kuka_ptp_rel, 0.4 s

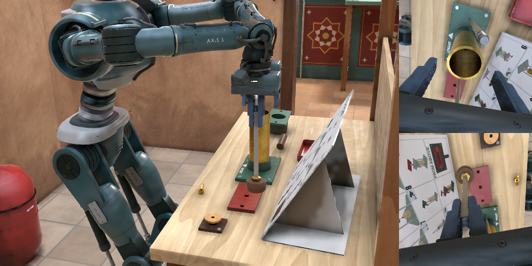R joints 106 45 -104 84 101 -88 -53, 530 -265 258, 1 0 -100, -100 -1 -1, 10. L joints 99 10 -99 78 100 -84 -23, 491 -6 221, 0 0 -100, 100 0 0, 82. Torso joints 416. Base. Camera 743 -1390 681, -28 89 -37, 96 29 -3

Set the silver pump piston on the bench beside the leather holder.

R: PTP_REL {A1 -3.26, A2 5.86, A3 -3.25, A4 1.15, A5 -2.65, A6 5.49, A7 -4.05}
R: GRIP(0.0)
L: PTP_REL {A1 0.04, A2 -0.01, A3 0.04, A4 -0.03, A5 0.05, A6 -0.03, A7 -0.03}
SET_torso({t1 -1.0})
